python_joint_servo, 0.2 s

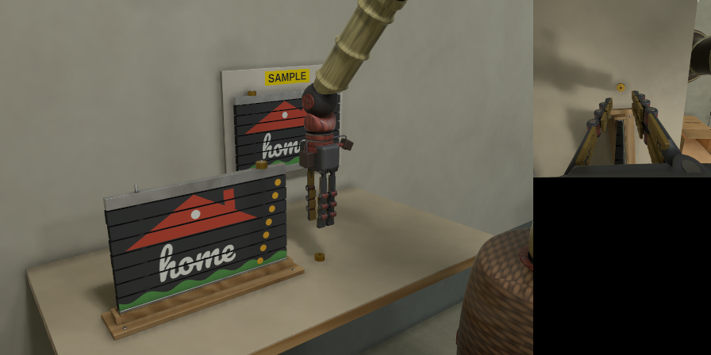R joints 11 16 35 91 1 38 -81, 576 -103 122, 0 1 -100, -94 35 0, 40. Torso joints 209. Base. Camera 20 820 538, 59 -76 -29, -80 -61 -2
arm.servo_j([0.190, 0.287, 0.608, 1.583, 0.009, 0.662, -1.409])
arm.gripper.move(0.040)
torso.move(0.209)
base.move(0.000, 0.000, 0.000)

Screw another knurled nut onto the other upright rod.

arm.servo_j([0.197, 0.334, 0.637, 1.566, 0.014, 0.595, -1.537])
